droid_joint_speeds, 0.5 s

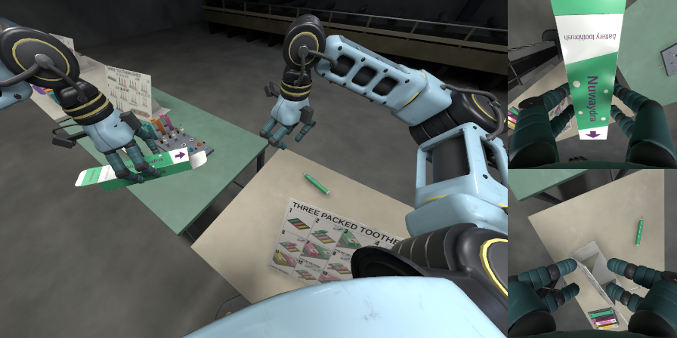R joints 95 57 -73 113 -78 108 -47, 419 -222 1261, -1 0 -100, 27 -96 0, 34, tips 19 -25 109, 19 25 110, -19 25 109, -19 -25 109. L joints 109 41 -92 99 -66 92 58, 453 115 1268, -6 -17 -98, 100 -3 -6, 46, tips 19 30 130, 19 -32 131, -19 -31 131, -19 31 131. Torso joints 871. Base. Head -20 50. Camera 128 -26 1566, 60 -22 -77, -34 -94 0

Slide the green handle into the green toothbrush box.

[0.00, 0.00, 0.00, 0.00, 0.00, 0.00, 0.00, 0.70, 0.000, 0.000, 0.000, 0.000, 0.000, 0.000, 0.000, 0.000, 0.000, 0.000, 0.000, 0.000, 0.00, 0.00, 0.00, 0.00, 0.00, 0.00, 0.00, 0.72, 0.000, 0.000, 0.000, 0.000, 0.000, 0.000, 0.000, 0.000, 0.000, 0.000, 0.000, 0.000, 0.000, 0.018, -0.013, 0.117, 0.00, 0.00]
